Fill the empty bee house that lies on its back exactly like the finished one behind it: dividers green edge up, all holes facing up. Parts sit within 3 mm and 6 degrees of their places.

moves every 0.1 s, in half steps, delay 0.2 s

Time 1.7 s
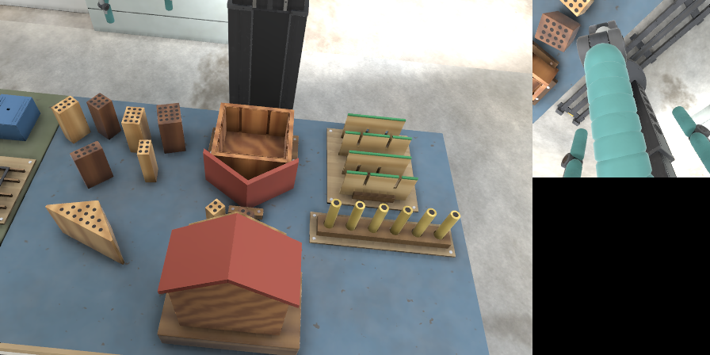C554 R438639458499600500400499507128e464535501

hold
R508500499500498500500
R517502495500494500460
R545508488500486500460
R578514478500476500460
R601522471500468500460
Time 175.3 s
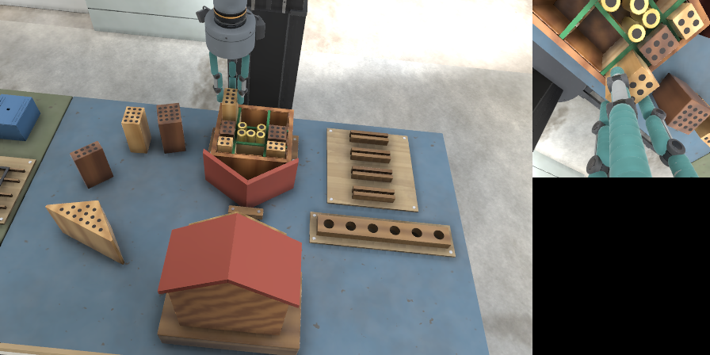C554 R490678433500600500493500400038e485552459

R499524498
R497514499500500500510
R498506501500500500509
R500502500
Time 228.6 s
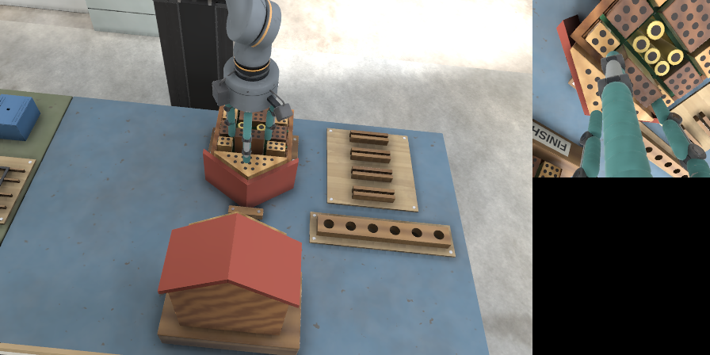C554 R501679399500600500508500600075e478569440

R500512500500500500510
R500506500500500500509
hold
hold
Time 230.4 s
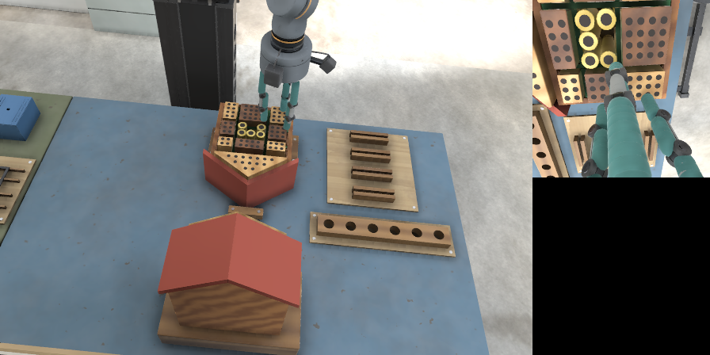C554 R519679422500600498434501575046e489564451

R565500581503422501500
R565506581501422502500e544508547
R564518580500422500500e545518544
R562548580502422499500e561530537
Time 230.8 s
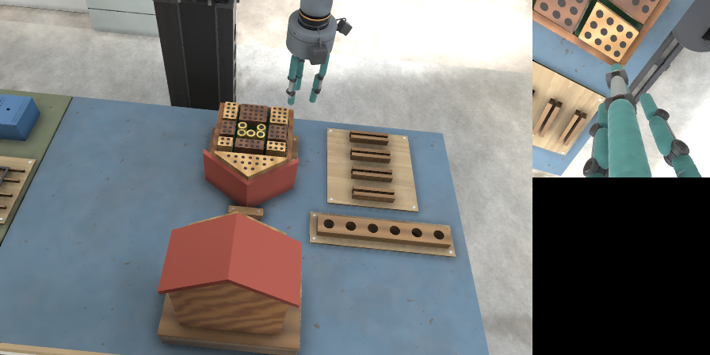C554 R534679441500600499403500524046e499562462

R566576581502422499500e576552536
R566594579502422499500
R565598581502420499500
R563600582500422500500
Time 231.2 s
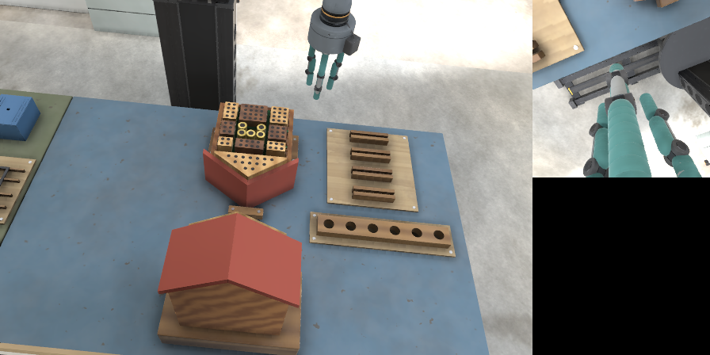C554 R548692459499600499407499464046e513570471

R564600580499422498500
R566600579501422497500
R562600576501426497500
R549598560501440497500
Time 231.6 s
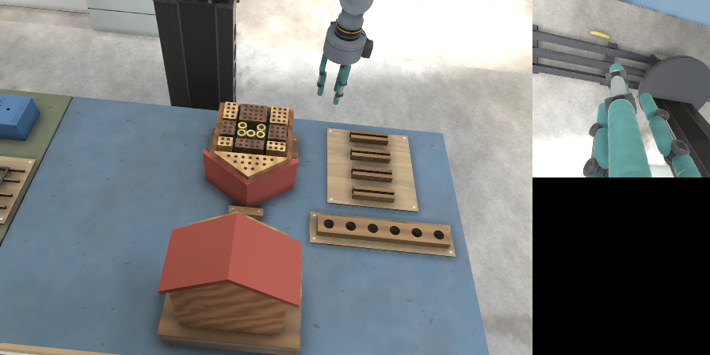C554 R562715478499600499445498416046e530588482

R536592544501456497500
R520568522501478497500
R506540504498494496500
R501518497
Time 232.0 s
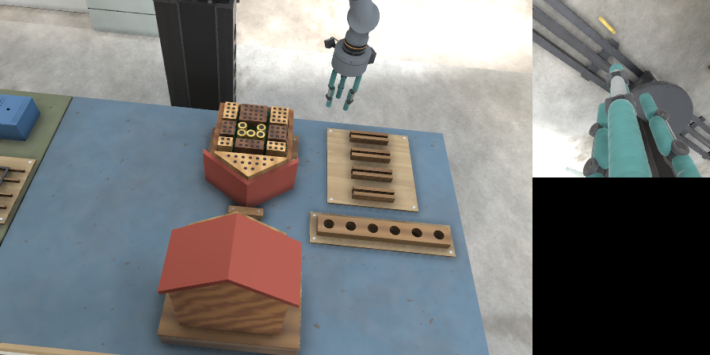C554 R571736491498600499484499401046e541610493

hold
hold
hold
hold
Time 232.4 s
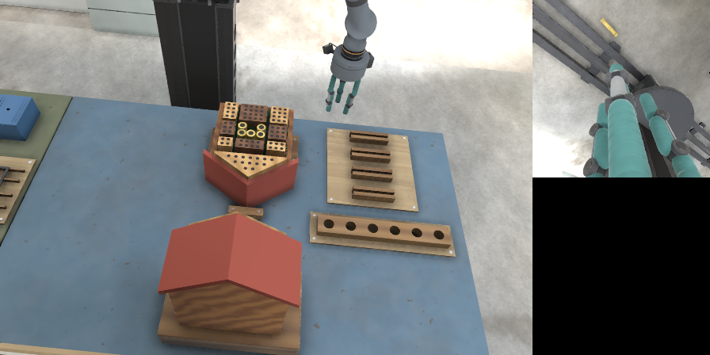C554 R572739491500600499485499401046e542615494

R499504498
R500510500
R500516500e499518498
R500522500e497524499
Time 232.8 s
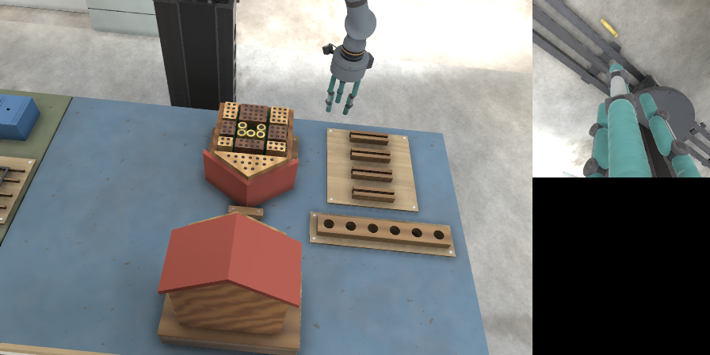C554 R572740490500600499484499401046e542615494

R500528500
R502532499e502532499
R500540500e499540498
R498548501e499548498
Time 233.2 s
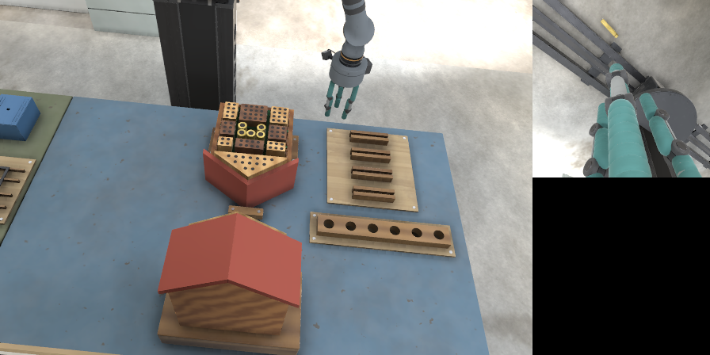C554 R572745490500600499484499401046e541620494

R500550500e500550500
R500552500e502552499
R500546500e501548497
R500544500e499544498
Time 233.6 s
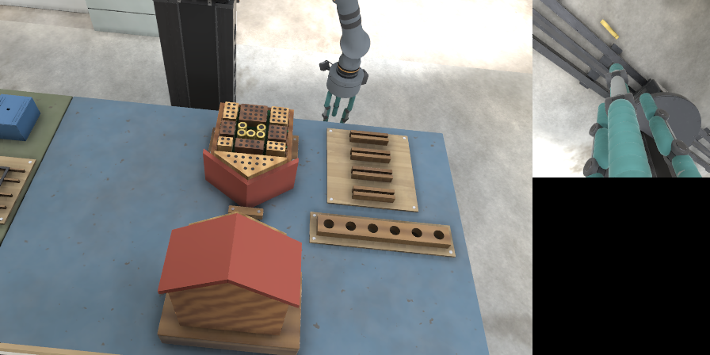C554 R572756490500600499484499401046e541630494

R500544500e499546498
R500544500e499544498
R500546500e502546499
R500546500e502546499
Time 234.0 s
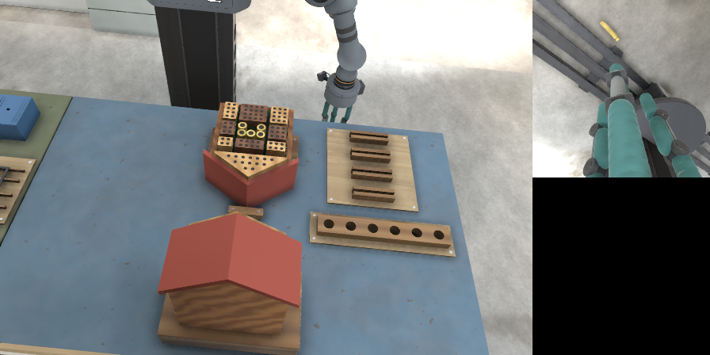C554 R572766490500600499484499401046e541641494

R500544500e499544498
R500544500e499544498
R500544500e499544498
R500544500e501546497
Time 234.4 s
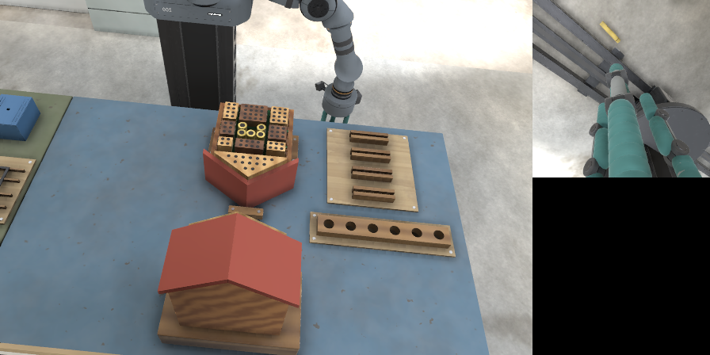C554 R572776490500600499484499401046e541651494

R500542500e501544497
R500542500e501544497
R500544500e500546500
R500546500e502548499
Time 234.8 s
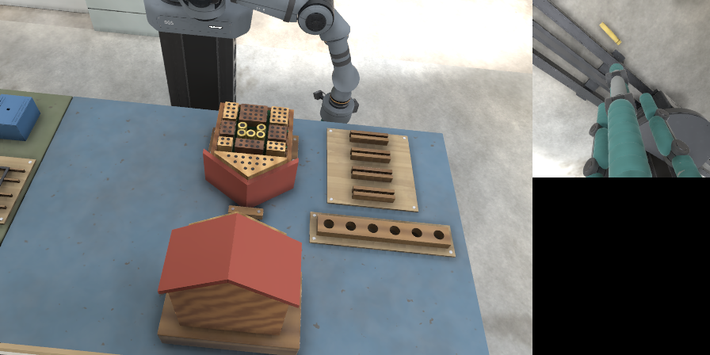C554 R572786490500600499484499401046e541661494

R500548500e502548499
R500544500e499544498
R500542500e499542498
R500542500e499544498
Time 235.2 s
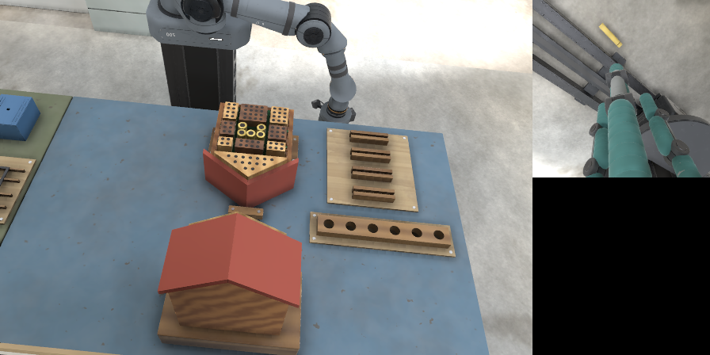C554 R572797490500600499484499401046e541671494

R500544500e501546497
R500548500e502548499
R500546500e502546499
R500542500e499544498
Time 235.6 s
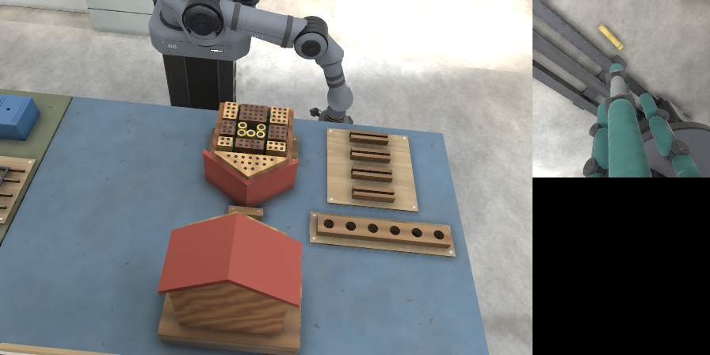C554 R572806490500600499484499401046e541681494

R500542500e499544498
R500546500e502546499
R500546500e502546499
R500544500e499546498
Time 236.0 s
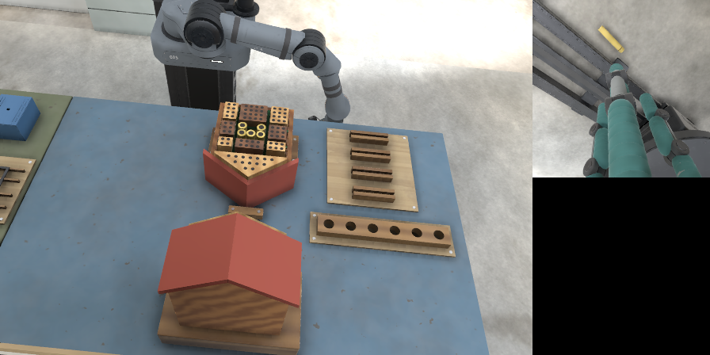C554 R572816490500600499484499401046e541691494

R500544500e499546498
R500546500e502546499
R500544500e502544499
R500540500e499542498
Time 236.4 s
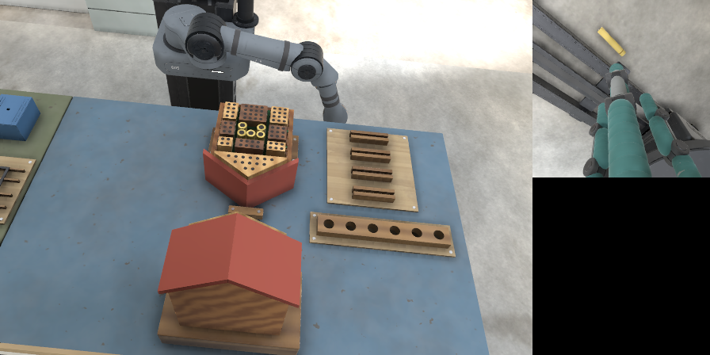C554 R572826490500600499484499401046e541701494

R500536500e499538498
R500532500e499534498
R500526500e500526500
R500520500e500522500
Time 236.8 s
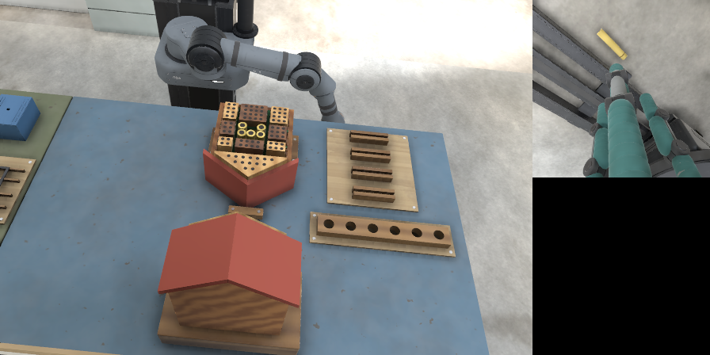C554 R572835490500600499484499401046e541710494

R501514502e503518501
R500510500
R500504500
hold
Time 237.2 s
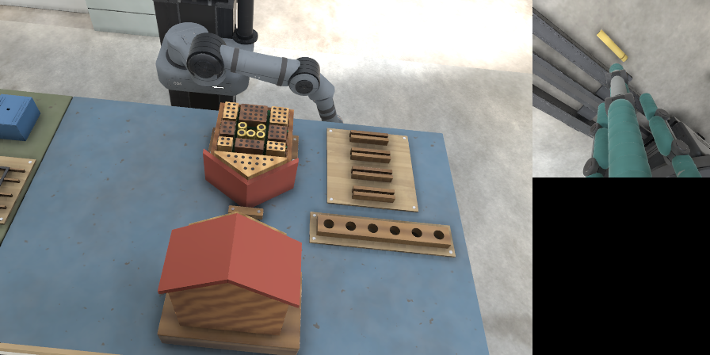C554 R572839490500600499484499401046e541715494

hold
hold
R500506500
R500514500e500516500
R500524500e500524500
